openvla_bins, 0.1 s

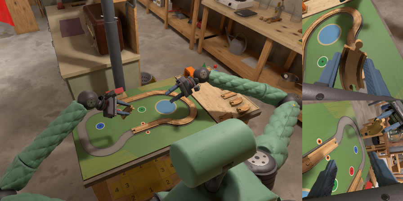R 101 -18 1115, -82 57 1, -43 -61 -66, 56. L -123 44 1037, 74 22 64, 7 91 -40, 40. Base. Camera 965, -2 -73 -68

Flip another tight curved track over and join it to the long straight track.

150 123 134 151 121 116 129 128 135 136 108 107 132 57 128 128 128
